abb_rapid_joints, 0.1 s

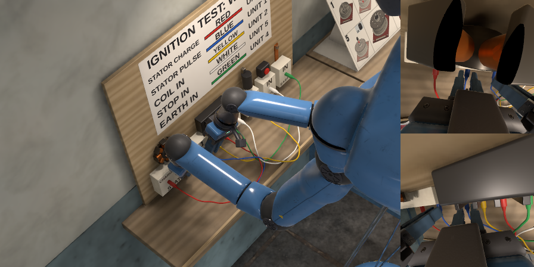R joints -29 30 69 7 -76 31, 610 103 953, 28 28 -92, -1 -96 -29, 18. L joints 5 20 85 18 -90 -1, 614 199 954, 27 -28 -92, 0 -96 29, 18. Torso joints 780. Base. Camera -299 869 2397, 51 -41 -75, -73 -67 -12
T_ROB_R: MoveAbsJ [-28.7,29.8,68.9,6.6,-76.2,31.4], vmax, fine, tool0;
T_ROB_R: g_MoveTo 17.7;
T_ROB_L: MoveAbsJ [5.5,19.9,84.8,17.6,-89.9,-1.0], vmax, fine, tool0;
T_ROB_L: g_MoveTo 17.8;
Set_torso [780.0];
Set_base [0.0,0.0,0.0];

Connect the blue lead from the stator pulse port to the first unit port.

T_ROB_R: MoveAbsJ [-28.1,26.4,78.5,5.7,-82.3,31.2], vmax, fine, tool0;
T_ROB_R: g_MoveTo 57.7;
T_ROB_L: MoveAbsJ [5.8,17.9,91.9,17.1,-94.1,-0.2], vmax, fine, tool0;
T_ROB_L: g_MoveTo 57.8;
Set_base [0.0,-0.1,0.0];
